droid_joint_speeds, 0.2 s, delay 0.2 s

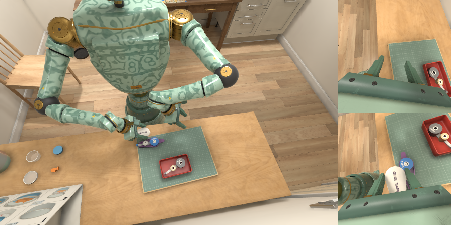R joints 57 30 -77 105 -126 66 -44, 388 17 927, -2 61 -79, 100 5 1, 54. L joints 90 29 -114 120 118 -138 42, 373 224 970, 17 60 -78, 96 -28 0, 58. Torso joints 393. Base. Camera 725 75 1727, -47 9 -88, 15 99 2

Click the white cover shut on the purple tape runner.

[0.04, -0.31, -0.02, -0.48, 0.11, -0.05, -0.23, 0.60, 0.00, 0.00, 0.00, 0.00, 0.00, 0.00, 0.00, 0.48, 0.000, 0.000, 0.000, 0.00]
